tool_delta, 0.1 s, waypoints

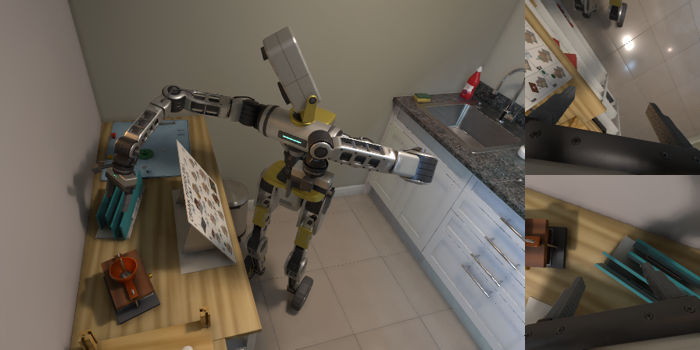R -441 878 821, -24 93 -28, -76 0 65, 89. L 191 703 701, 0 100 0, 87 0 -50, 110. Base. Camera 1047, 5 66 75, 100 -8 0

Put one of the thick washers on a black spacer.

R501499500 L501501500 B500500434
